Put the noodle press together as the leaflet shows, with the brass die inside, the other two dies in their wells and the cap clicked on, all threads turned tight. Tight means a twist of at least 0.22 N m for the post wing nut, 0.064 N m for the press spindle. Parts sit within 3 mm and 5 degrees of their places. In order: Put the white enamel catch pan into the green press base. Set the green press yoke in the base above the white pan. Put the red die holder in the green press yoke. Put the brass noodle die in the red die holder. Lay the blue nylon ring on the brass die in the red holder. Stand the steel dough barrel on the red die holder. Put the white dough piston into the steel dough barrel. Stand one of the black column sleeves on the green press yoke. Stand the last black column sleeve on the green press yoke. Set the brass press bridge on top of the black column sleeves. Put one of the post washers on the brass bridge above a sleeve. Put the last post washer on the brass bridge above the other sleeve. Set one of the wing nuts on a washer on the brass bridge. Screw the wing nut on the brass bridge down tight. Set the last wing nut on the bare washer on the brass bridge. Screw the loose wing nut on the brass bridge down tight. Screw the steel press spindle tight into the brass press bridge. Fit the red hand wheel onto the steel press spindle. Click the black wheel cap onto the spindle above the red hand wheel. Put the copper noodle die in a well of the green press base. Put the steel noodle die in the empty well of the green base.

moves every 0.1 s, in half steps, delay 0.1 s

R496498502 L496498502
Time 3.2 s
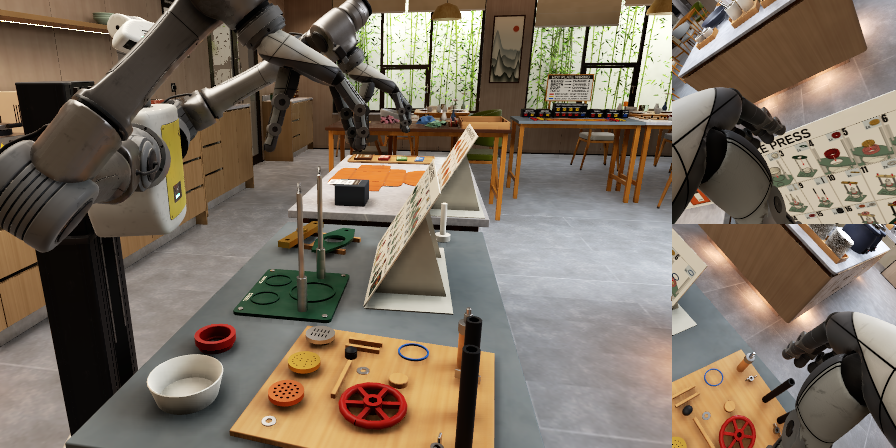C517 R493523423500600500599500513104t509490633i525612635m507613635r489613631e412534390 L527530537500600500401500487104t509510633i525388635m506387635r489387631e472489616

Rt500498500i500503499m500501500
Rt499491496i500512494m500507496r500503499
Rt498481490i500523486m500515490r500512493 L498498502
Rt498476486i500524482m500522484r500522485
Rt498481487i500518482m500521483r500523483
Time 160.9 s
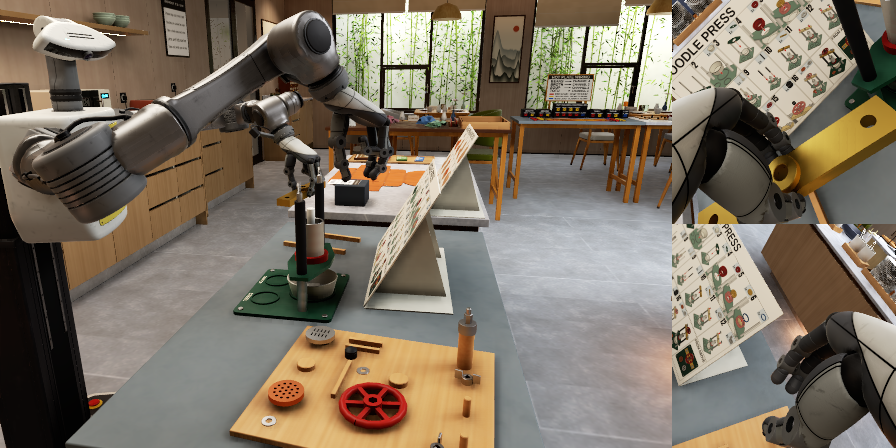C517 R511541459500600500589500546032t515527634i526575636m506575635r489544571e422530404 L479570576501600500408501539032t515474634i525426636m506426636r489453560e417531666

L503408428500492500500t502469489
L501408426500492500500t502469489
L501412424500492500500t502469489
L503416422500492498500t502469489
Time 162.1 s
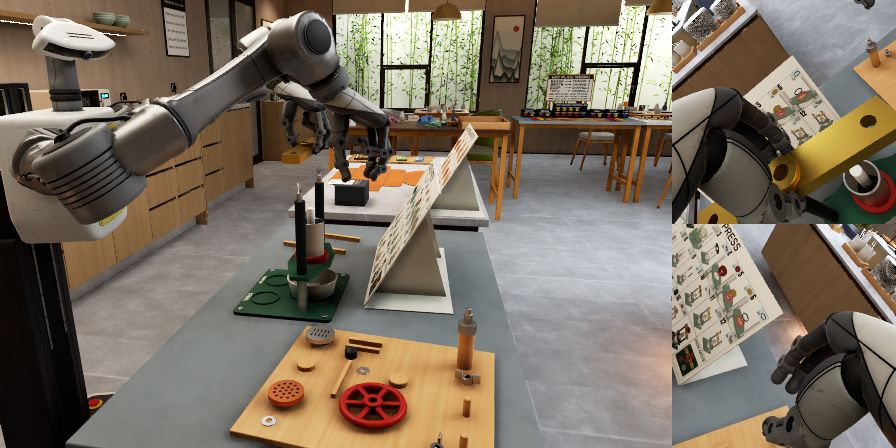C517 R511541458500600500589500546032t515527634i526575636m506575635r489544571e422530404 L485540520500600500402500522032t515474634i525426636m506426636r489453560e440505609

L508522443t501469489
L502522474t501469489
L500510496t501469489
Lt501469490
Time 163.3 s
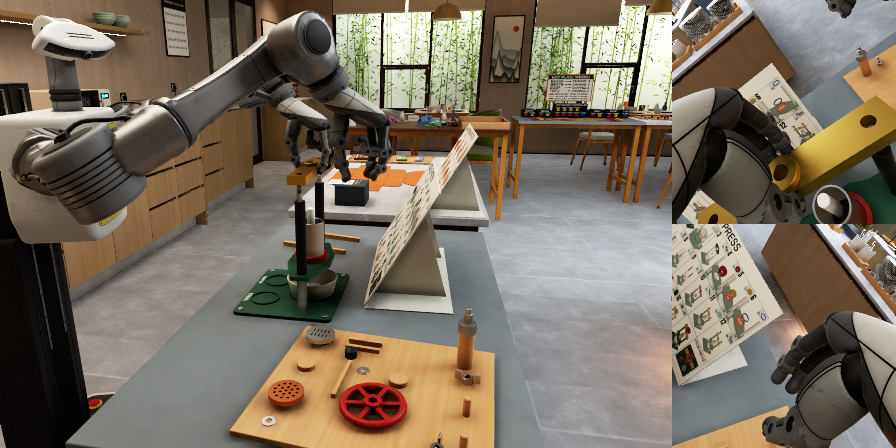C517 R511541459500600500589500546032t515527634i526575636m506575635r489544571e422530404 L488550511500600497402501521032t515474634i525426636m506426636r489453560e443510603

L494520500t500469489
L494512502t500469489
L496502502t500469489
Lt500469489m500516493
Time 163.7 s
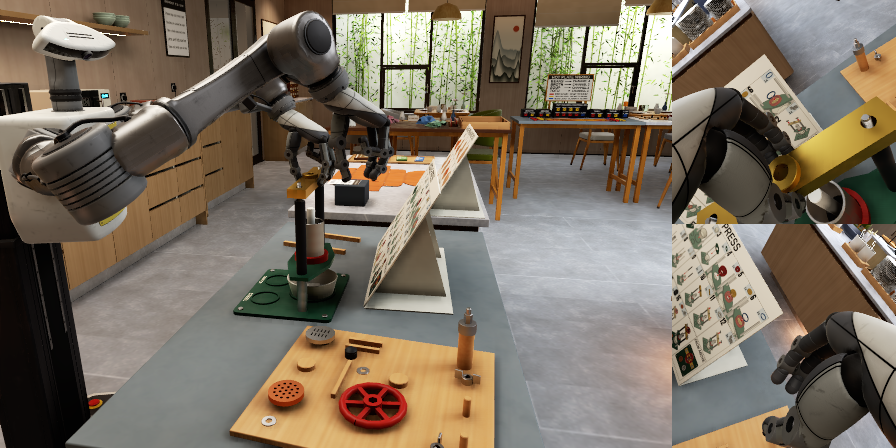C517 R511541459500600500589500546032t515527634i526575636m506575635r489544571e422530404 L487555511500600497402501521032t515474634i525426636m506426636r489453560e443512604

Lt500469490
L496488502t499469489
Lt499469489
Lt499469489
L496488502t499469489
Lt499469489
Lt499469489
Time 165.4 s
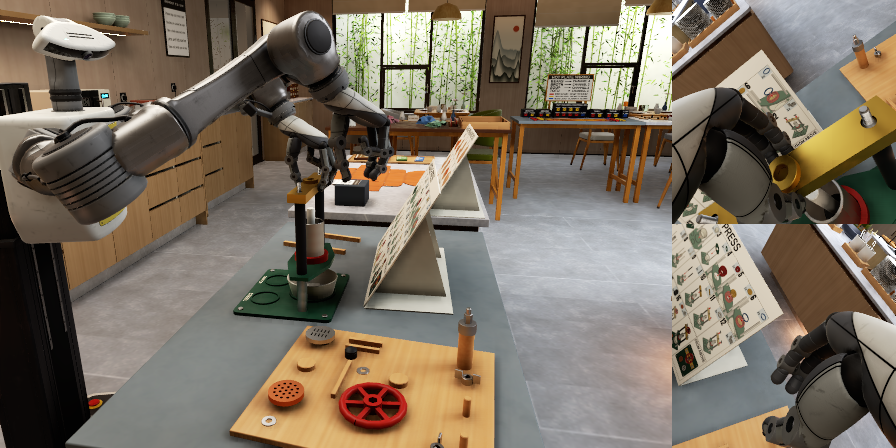C517 R511541459500600500589500546032t515527634i526575636m506575635r489544571e422530404 L487557511500600497402501521032t514474634i525426636m507426636r489453560e444513604

Lt499469489
L496492502t499469490
Lt499469490
Lt499469490
Rt499496501i499505501m500496497 Lt499469490
Rt497485502i497518502m499482485 Lt499469490
Rt495473501i496529501m499474467 Lt498469490
Rt495471498i495530498m501478458 Lt498469490
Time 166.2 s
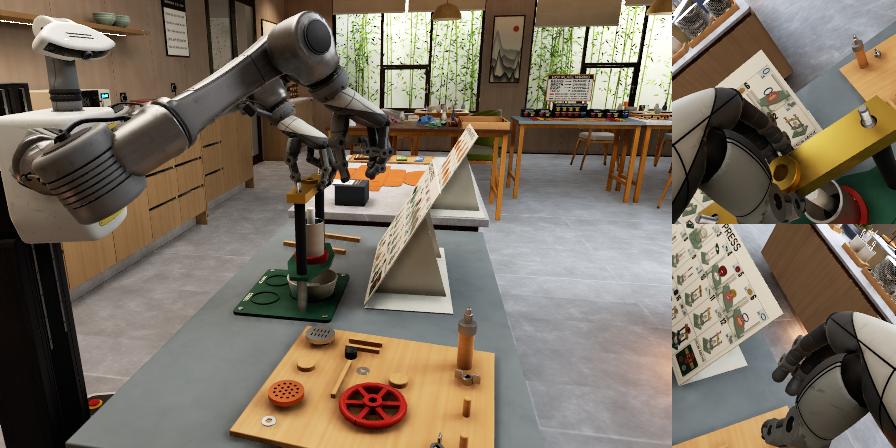C517 R511541459500600500589500546042t513517636i524588638m506561625r489544571e422530404 L487557511500600497402501521032t514474634i525426636m507426636r489453560e444513604

Rt497479496i494519496m501493467 Lt498469490
Ri495508497m501498483 Lt498469490
Rt499495499i497502499m500499493 Lt498469490
Rm500500495 Lt498469490
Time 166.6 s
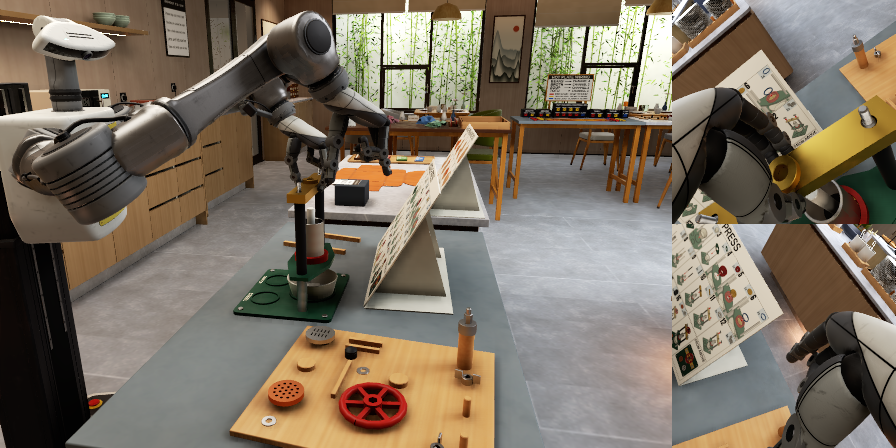C517 R511541459500600500589500546072t509491633i517612634m506547585r489544571e422530404 L487557511500600497402501521032t514474634i525426636m507426636r489453560e444513604

Lt498469490
Lt498469490
Lt498469490m500516494
Lt498469490
Lt498469490
Lt498469490
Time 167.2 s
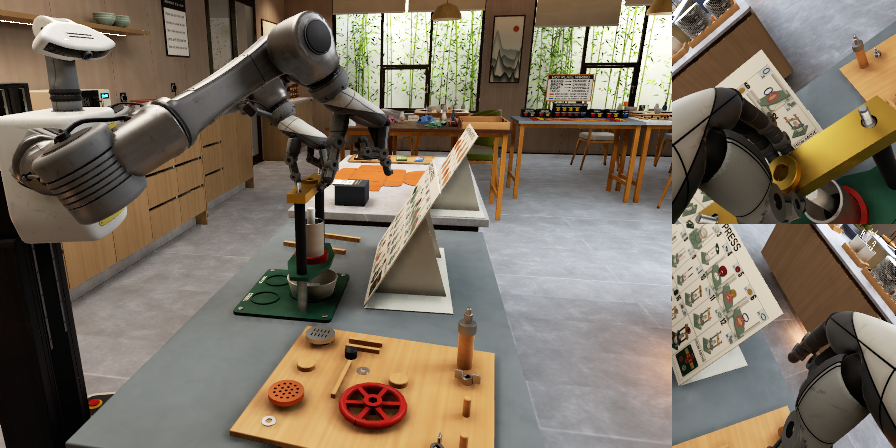C517 R511541459500600500589500546074t509490633i517612634m506547581r489544571e422530404 L487557511501600497402501521033t514475634i526425635m507425636r489453560e443513604

Lt498469490
Lt498470490i499515495m499515494
L496498502t499485496i499507498m499507497
Lt500501500i499500500m500500501
Li500499500m500499500
hold
Lt500501500i500499500m500500499
Lm500499500
Lt499505500i499495500m500495500r500501501
Lt499506500i500493500m500492499r500502505
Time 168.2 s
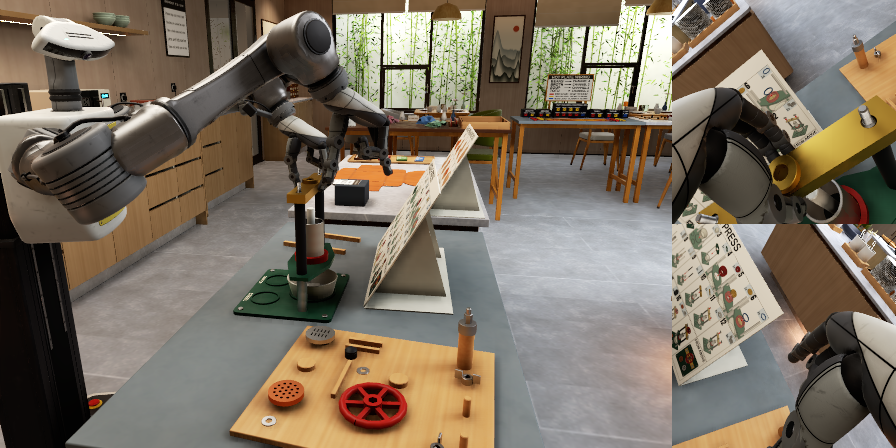C517 R510541459500600500589500546074t509490633i517612634m506547581r489544571e422530404 L487557511500600497402501521038t514477634i525423636m508423636r489453560e444514604

Lr500501506
Lt500502500m499497500r501501506
Lm499500500r501501505
Rt500502501i499498501 Lr500501505
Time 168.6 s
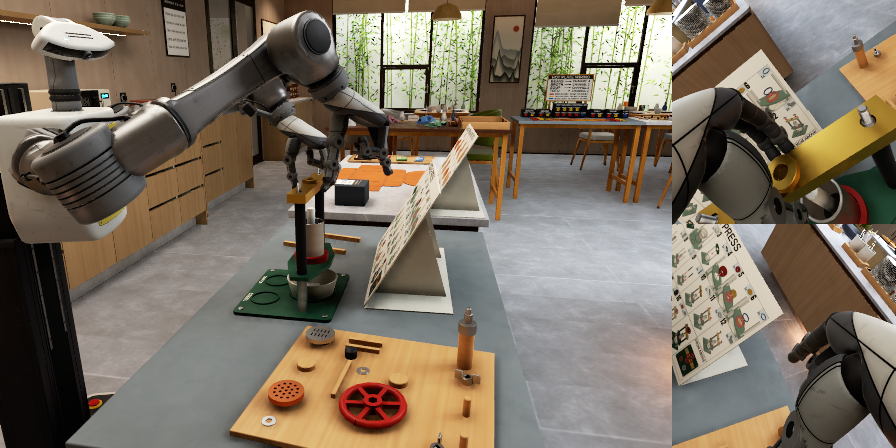C517 R510541459500600500589500546074t509490633i517612634m506547581r489544571e422530404 L487557512500600497402501522050t513482634i525416636m507416636r489455567e444514604

R498514494t501506501i500492501 L496486504t500499500r500501503
R499540480t502509501i500488501 L496468506
R502566466500496500500t502510500i500490500 L495452520i500501500
R503586460502488500500t501507500i500495499e470528478 L493440545
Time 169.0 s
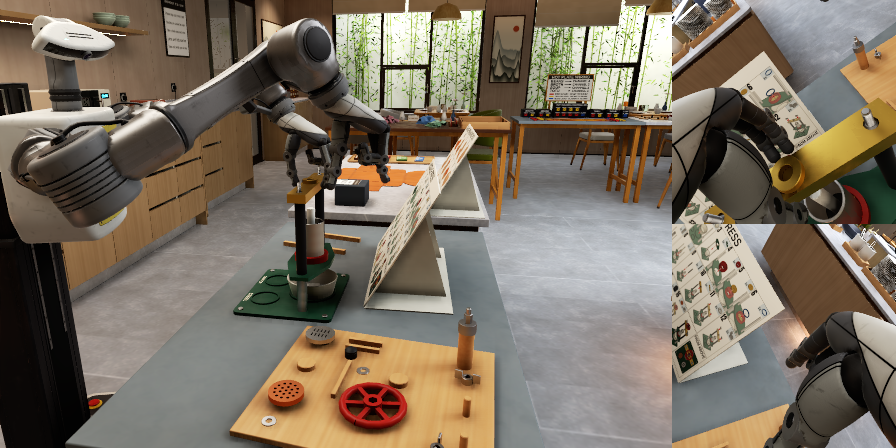C517 R511547456500600500588500547062t510496634i516601637m506547581r489544571e419533402 L487553513500600498402501521050t513482634i525416636m507416635r489457571e443511606

R503596456504482502500i500495499e475532482 L491438571
R503596454504478502500t501502499i500492496 L488440589502500500500
R505594454502474504500t501506499i500490492 L485448597
R505594454502472504500t502509496i500491490 L481456600
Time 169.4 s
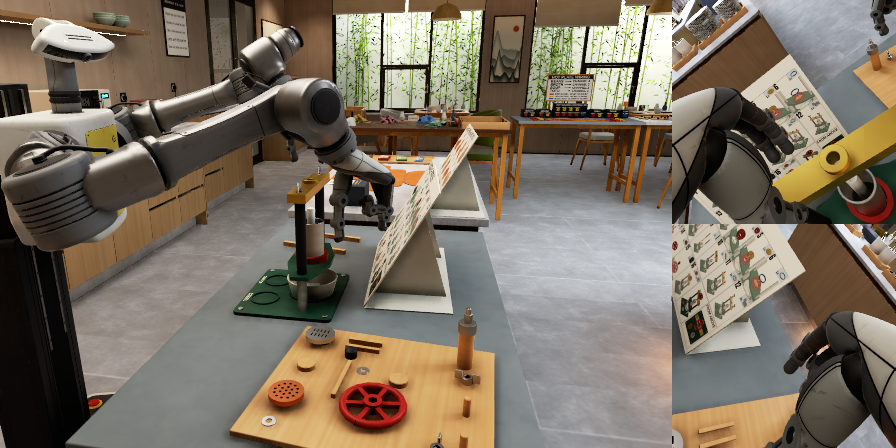C517 R512570444498600502579500561048t511505634i516589631m506547581r489544571e414540398 L485540531501600498402502522049t513482634i525417636m507416635r489457571e438506621

R505598456504474504500t502510493i500491492 L477470604
R505600458504474504500t503510490i501491496 L475482606
R503600460502476504500t502509492i501490499 L473492608502500502500
R503598462500480504500t502510496i501495500 L473500608
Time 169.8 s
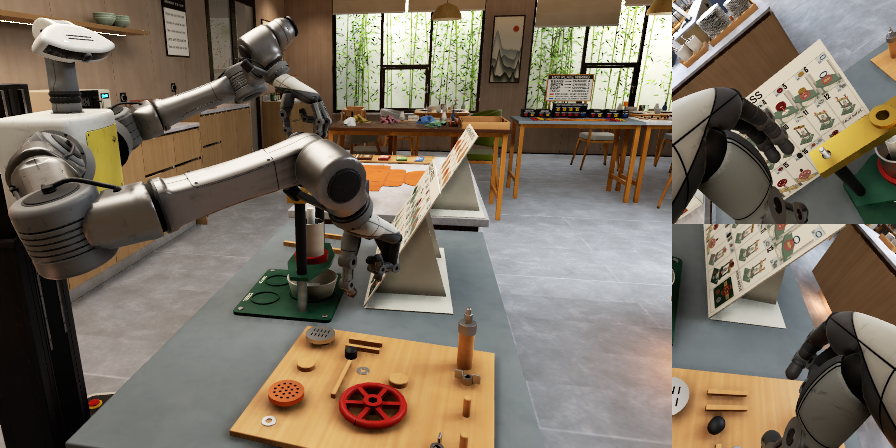C517 R513590436494600505567500574030t514517625i517579624m506547581r489544571e416550400 L481535550502600498402502522049t513482634i525417636m507416635r489457571e430506641

R502586468500486502500t501508499i500495500 L471504608
R501570480i500496500 L471506608
R497542490t501504500 L469506606502500502500
R498516498t501505500 L469508608
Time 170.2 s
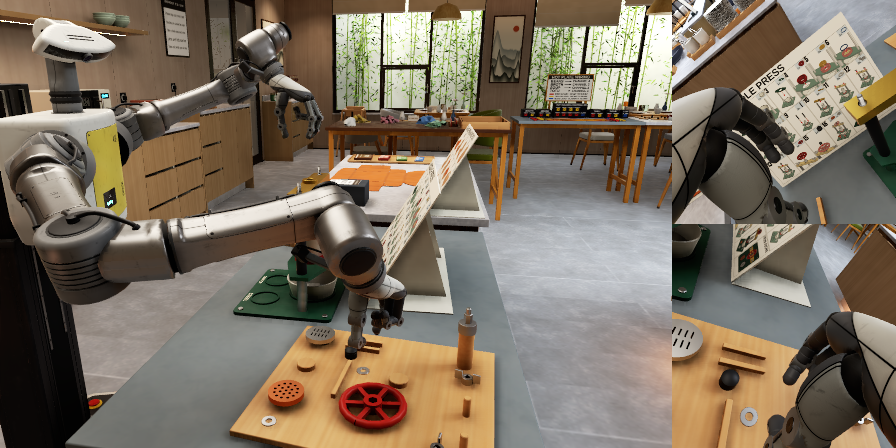C517 R514608430492600505561501580018t515525623i517573624m506547580r489544571e418558402 L475536573501600499402502522049t513482634i525417636m507416635r489457571e417509660

Rt500501499i500498499 L471506608
Rt500505498i501494498m500500498r500500499 L473504608
R498496500t500502500i500499500m501500500r500499500 L473502608
Rm500500501r500500501 L473502606502500502500
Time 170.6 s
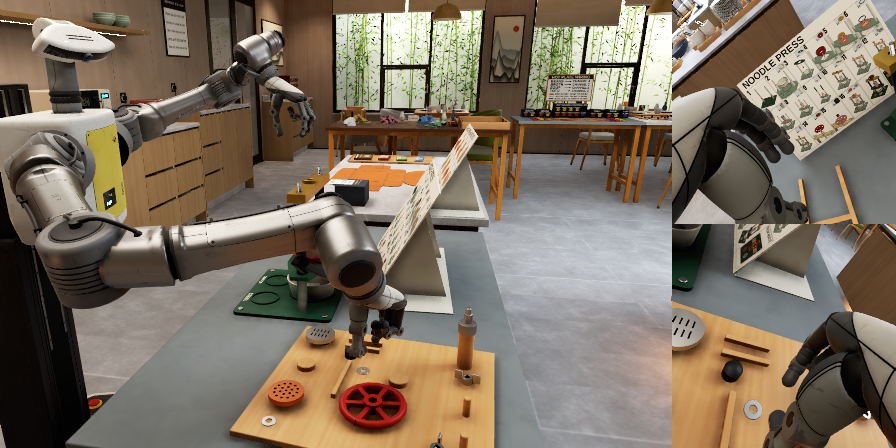C517 R514609429493600505561501579012t516530622i518569623m507547579r489544571e418558402 L470538596501600499402501522049t513482634i525417636m507416635r489457571e400513675

Rm500500501r500500501 L475502606
L475504608
L477508600
L480510588
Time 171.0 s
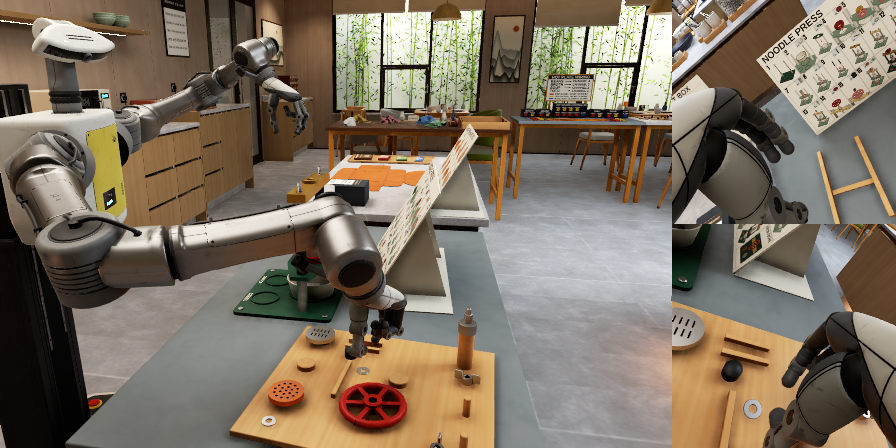C517 R514609429493600505561501579012t516530623i518571624m507547580r489543572e418558402 L465539619501600500402501522049t513482634i525417636m507416635r489457571e381515685

L486508559
hold
L498500504
hold
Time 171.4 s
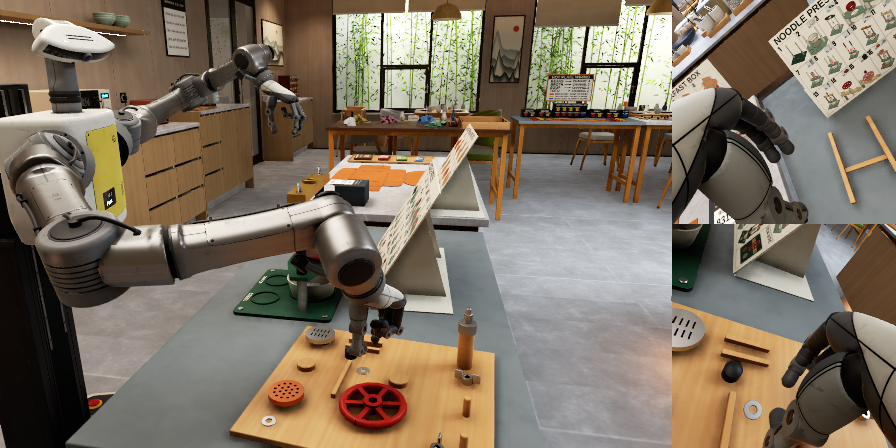C517 R514608429493600505561501579012t516530623i518571624m507547580r489543572e418558403 L463540629501600500402501522049t513482634i525417636m507416635r489457571e374516687

hold
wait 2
R496496502 L498500498
hold
hold
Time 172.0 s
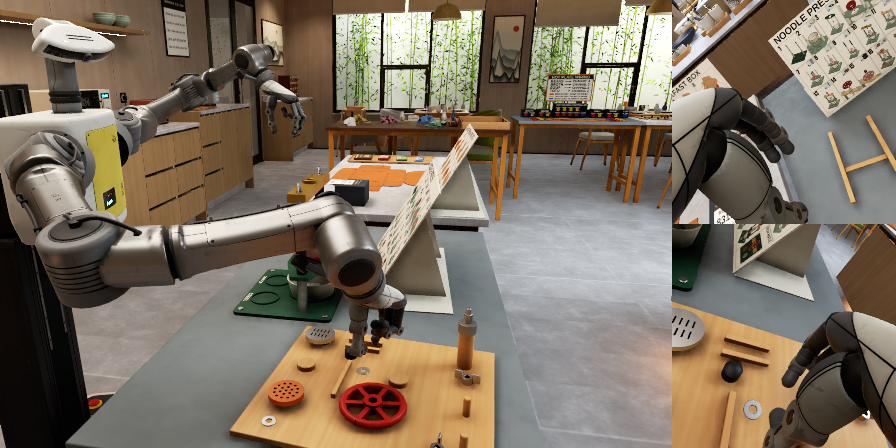C517 R514608430493600505561501579012t516530623i518571624m507547580r489543572e418558402 L463541628500600500402500522049t513482634i525417636m507416635r489457571e375516687

R498500500
R492518505
R487538509
R487546509
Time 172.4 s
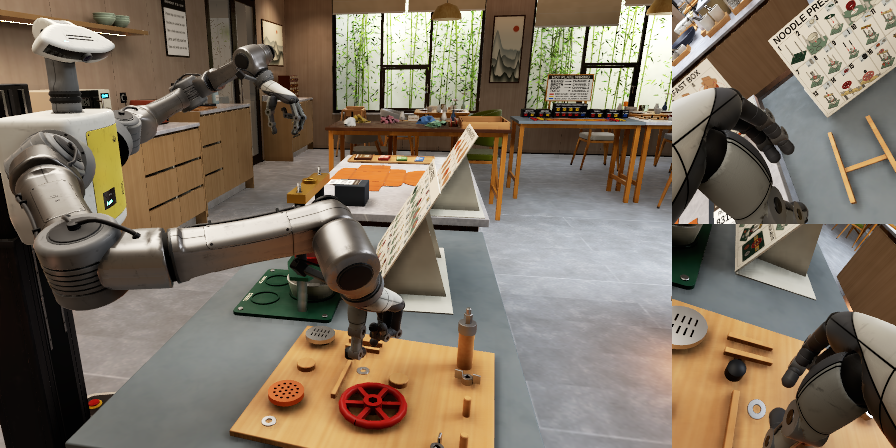C517 R513613430493600504561501579012t516530623i518571624m507547580r489543572e416560402 L463541629500600500402500522049t513482634i525417636m507416635r489457571e375516687

R490544505
R494532502
R498520502
R498508500
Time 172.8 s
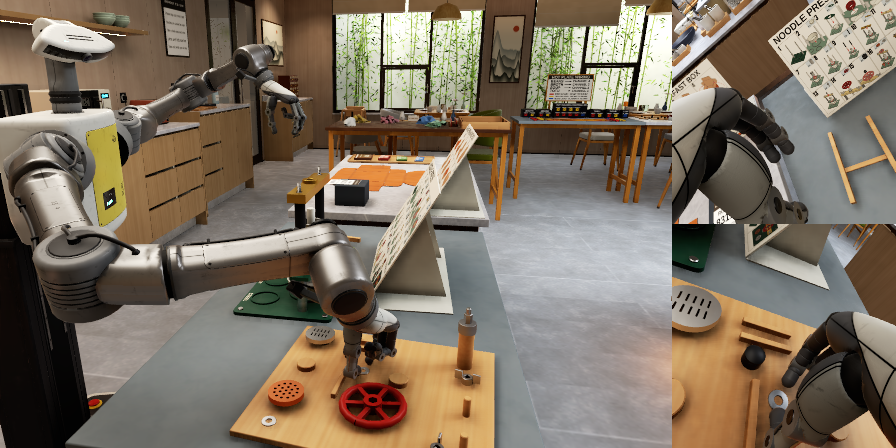C517 R512620431493600505561501579012t516530623i518571624m507547580r489543572e416564403 L463540628500600500402500522049t513482634i525417636m507416635r489457571e375516687

hold
hold
R498500500t500502500i500498500
Rt501506500i501495500
hold
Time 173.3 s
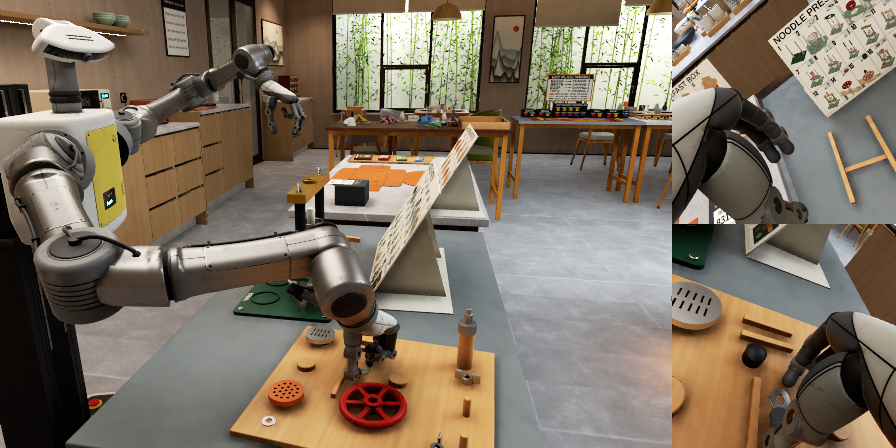C517 R512620431493600505561501579008t517534623i518569624m507547580r489543572e416564403 L463541629500600500402500521049t513482634i525417636m507416635r489457571e375516687

Rt501506500i501495500
Rt501506500i500495500
Rt501506500i500495500
Rt500503499i500497499m500500499r500500499
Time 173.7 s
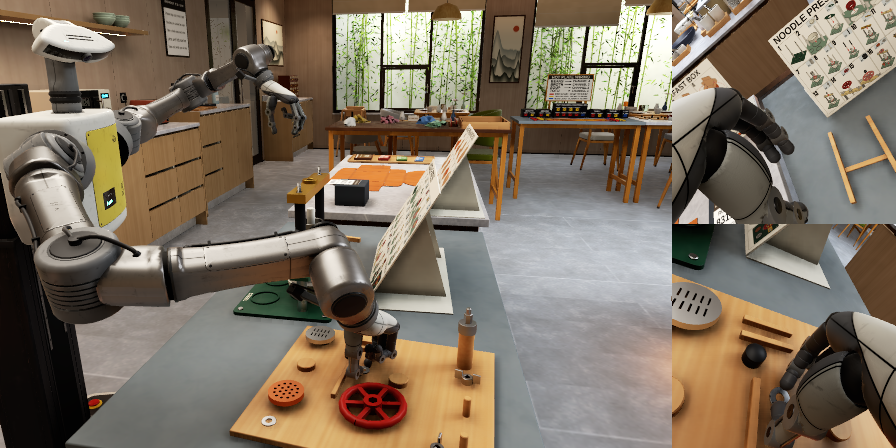C517 R512620431493600505561501579003t517537624i518567625m507547580r489543572e416564403 L463540629500600500402500522049t513482634i525417636m507416635r489457571e375516687

Rt501504498i501497498m500500497r500500497
Rm500500496
Rr500500497
Rm500500497r500500497
hold
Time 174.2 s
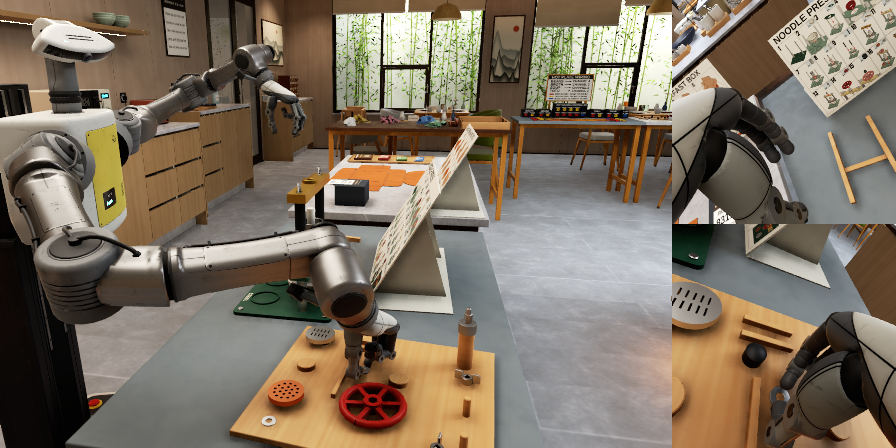C517 R512620431493600505561501579004t517537623i519567624m507547576r489543568e416564403 L463541628500600500402500522049t513482634i525417636m507416635r489457571e375516687

Rm500500497r500501498
hold
hold
R498492500
R496482502
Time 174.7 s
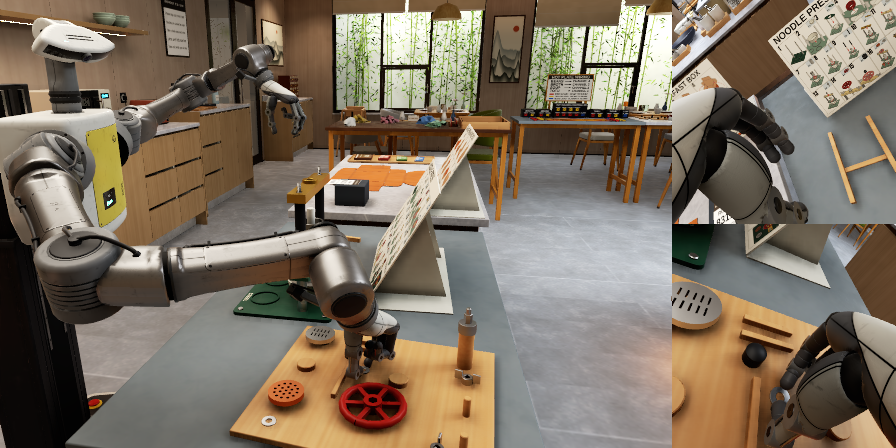C517 R512620431493600505561501579004t517537623i519567624m507547573r489544566e416564403 L463541629500600500402500522049t513482634i525417636m507416635r489457571e375516687

R497472508r500500499
R497470514i500496499
R497468520m500500501
R498468524
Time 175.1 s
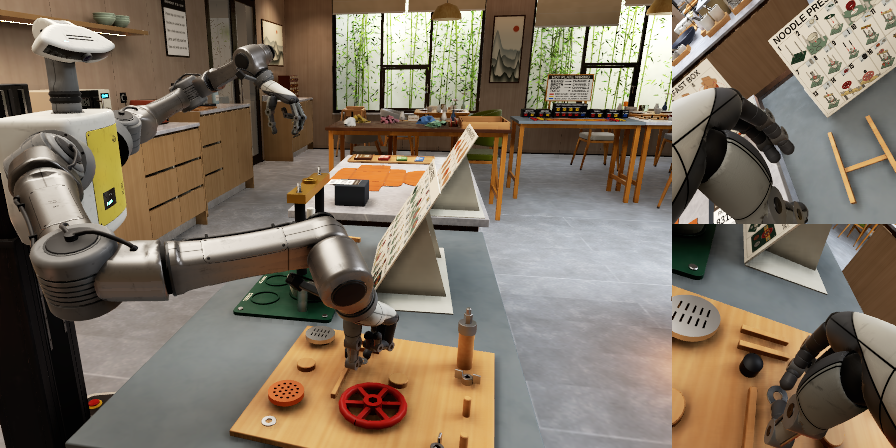C517 R511614434493600504561501579003t518538623i518567624m507547573r489544565e415561402 L463540628500600500402500522049t513482634i525417636m507416635r489457571e375516687

R498468526
R498470526
R496470526
R496468526
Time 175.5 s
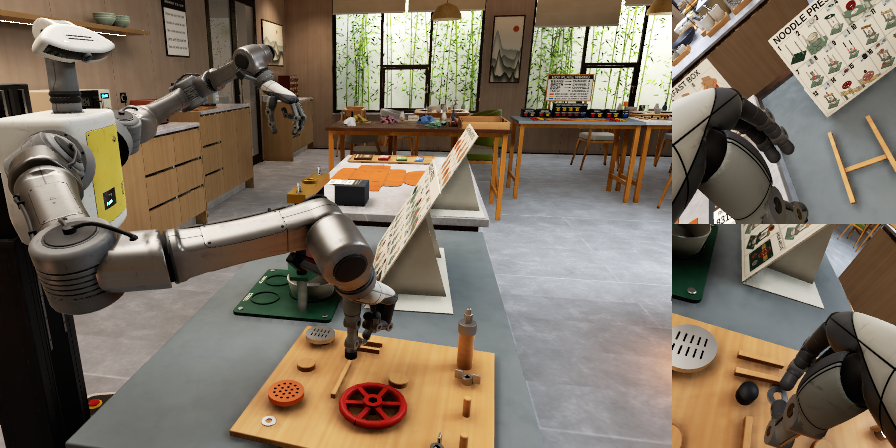C517 R511608439493600504561501579003t518538623i518567624m507547573r489544565e416559401 L463540628500600500402500522049t513482634i525417636m507416635r489457571e375516687

R496468526
R496470526
R496470526
R496470526
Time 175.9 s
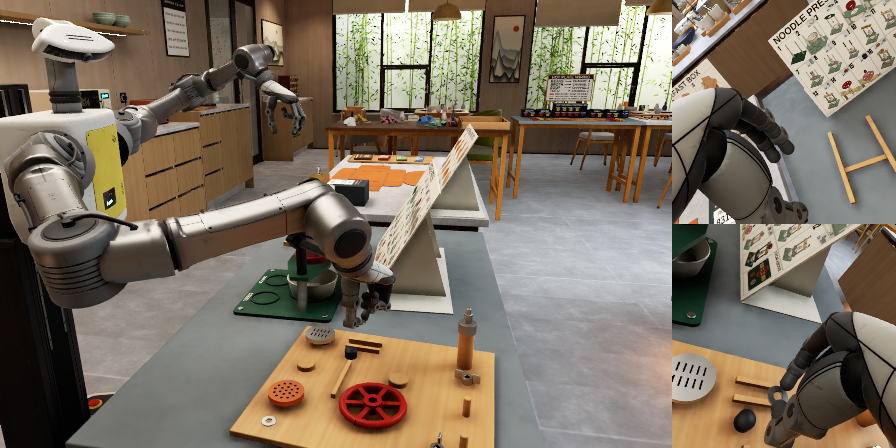C517 R511603444493600504561501579003t518538623i518567624m507547573r489544565e416557401 L463540628500600500402500522049t513482634i525417636m507416635r489457571e375516687

R496470526e508486503
R496470526
R496468526
R496468526
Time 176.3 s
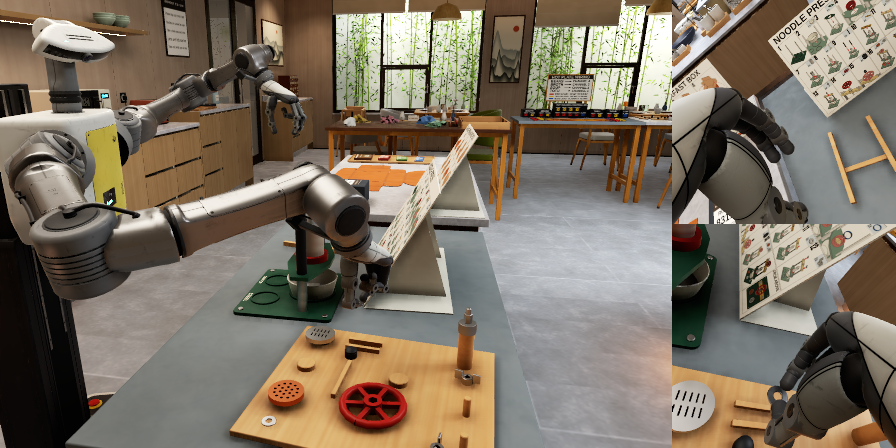C517 R511597450493600504561501579003t518538623i518567624m507547573r489544565e418554402 L463540629500600500402500522049t513482634i525417636m507416635r489457571e375516687

R496470526
R496472526
R496470528
R496470528
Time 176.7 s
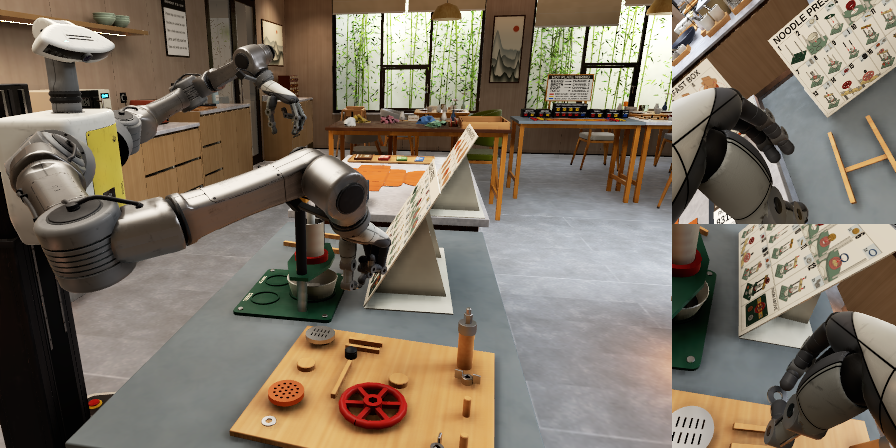C517 R510590456493600504561501579003t518538623i518567624m507547573r489544565e419552403 L463541628500600500402500522049t513482634i525417636m507416635r489457571e375516687

R496470526
R496470526
R494470526
R494470526
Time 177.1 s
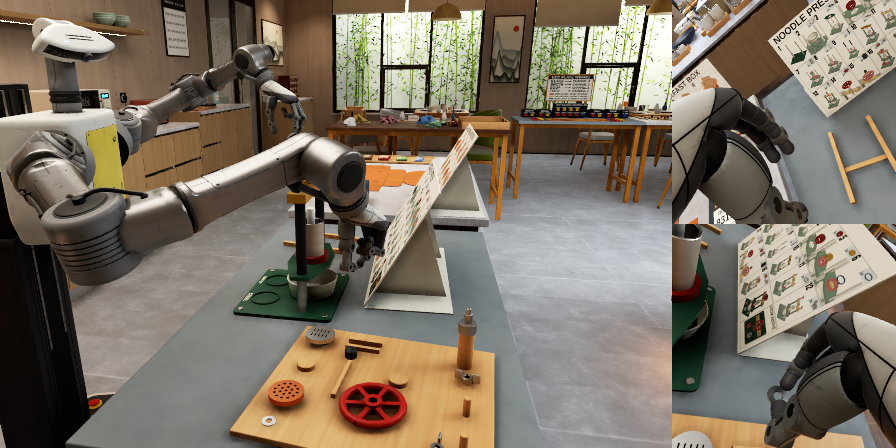C517 R510584461493600504561501579003t518538623i518567624m507547573r489544565e421550404 L463541629500600500402500522049t513482634i525417636m507416635r489457571e375516687

R496468526
R496470526
R494470526502500500500
R494470526
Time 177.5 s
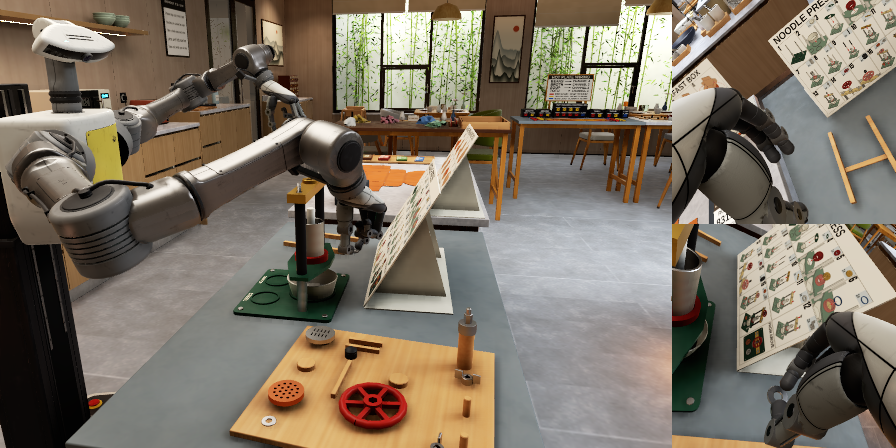C517 R509578467493600504561501579003t518538623i518567624m507547573r489544565e424548405 L463541629500600500402500522049t513482634i525417636m507416635r489457571e375516687

R494470526
R494470526
R494470526502502500500
R494470526
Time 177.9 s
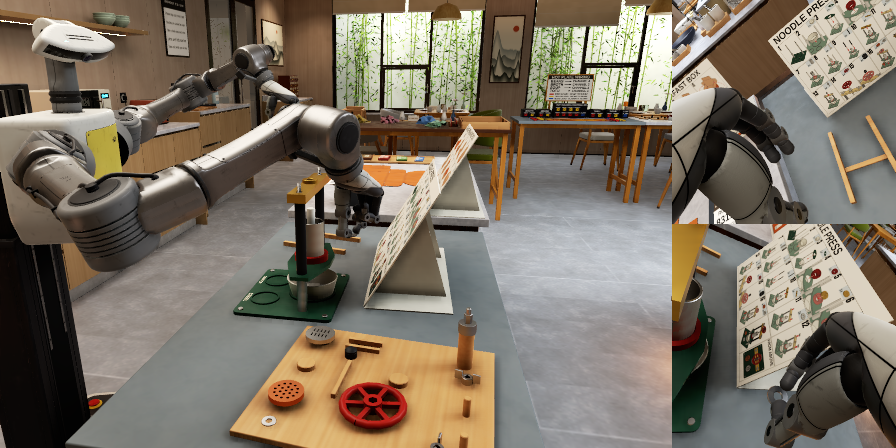C517 R508572473493600505561500579003t518538623i518567624m507547573r489544565e426546407 L463541629500600500402500522049t513482634i525417636m507416635r489457571e375516687

R494470524
R494470524t500503499i501496498r500500501
R492470527500502500500
R492472527
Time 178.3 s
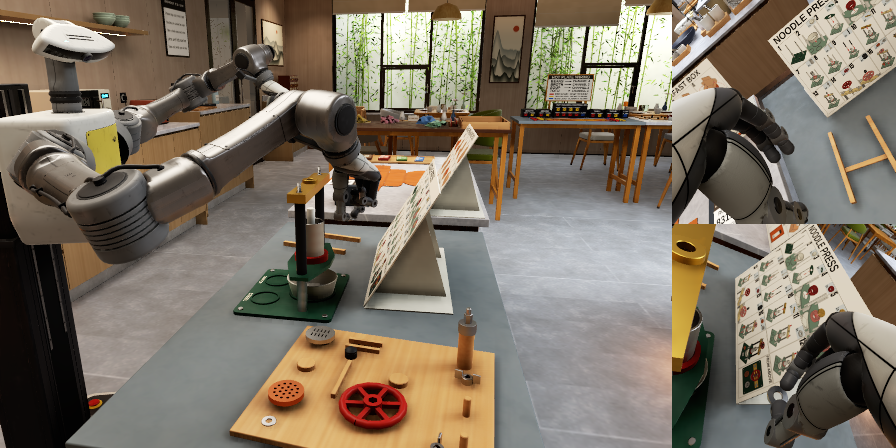C517 R507566479493600506562500579003t517538623i518567624m507547573r489544565e428544409 L463541629500600500402500522049t513482634i525417636m507416635r489457571e375516687

R492470527
R492472527502500500500
R490472527
R490472527
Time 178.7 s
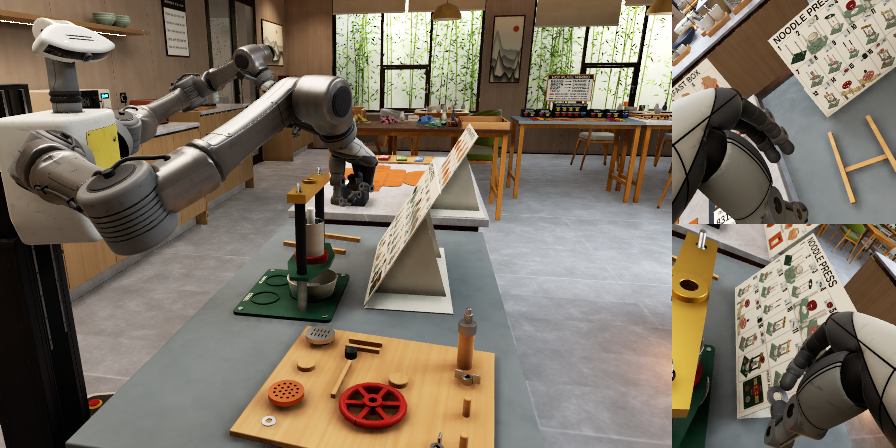C517 R506559485493600506562499578003t517537623i519566624m507547574r489544566e431542411 L463541629500600500402500522049t513482634i525417636m507416635r489457571e375516687

R490472527502502500500
R490474529
R488476529e515486515
R488476531
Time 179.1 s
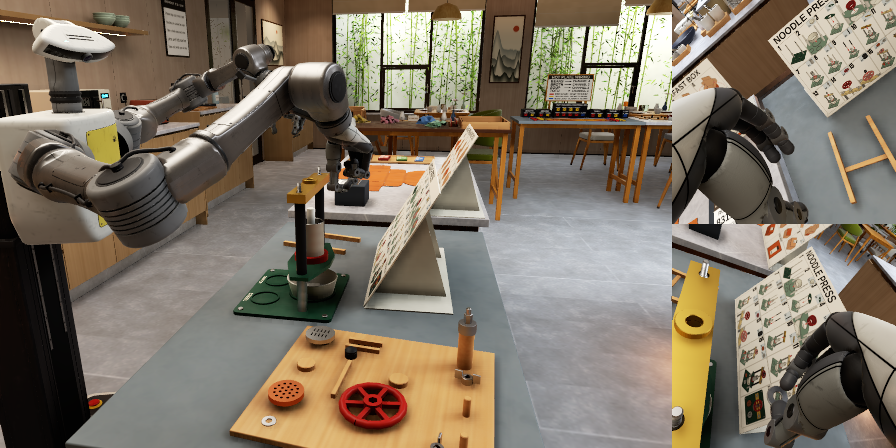C517 R504554491493599507563499577003t517537623i519566624m507547574r489544566e433540414 L463541629500600500402500522049t513482634i525417636m507416635r489457571e375516687

R488478531
R488478531502502500500
R486480531
R486482533
